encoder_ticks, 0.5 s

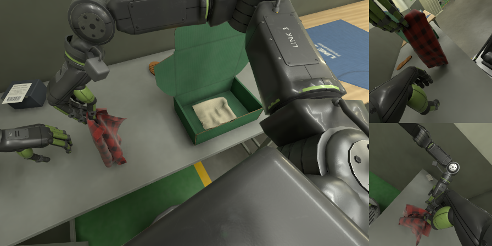R joints 106 28 -96 104 109 -52 -9, 416 34 262, -1 -1 -100, 14 99 -1, 0, tips 19 39 124, 22 54 127, 2 47 125, -12 47 121, -27 49 109. L joints 59 50 -60 92 102 -73 -57, 470 183 114, 2 -3 -100, 0 100 -3, 46, tips 15 -17 124, 21 -77 125, 4 -77 125, -12 -78 122, -27 -80 109. Torso joints 427. Base. Head -33 55. Camera 84 -37 584, 48 -31 -82, -54 -84 0
3250,2365,961,3228,3291,1452,1951,0,19,39,124,22,54,127,2,47,125,-12,47,121,-27,49,109,2724,2613,1368,3100,3205,1218,1398,46,15,-17,124,21,-77,125,4,-77,125,-12,-78,122,-27,-80,109,427,0,0,2048,1676,2678

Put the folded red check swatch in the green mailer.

3188,2465,937,3303,3248,1512,1903,0,19,65,112,19,33,118,5,39,121,-12,48,121,-27,50,109,2723,2573,1349,3117,3201,1189,1380,46,15,-16,124,21,-78,125,4,-77,125,-13,-78,122,-27,-80,109,426,0,0,2048,1676,2678
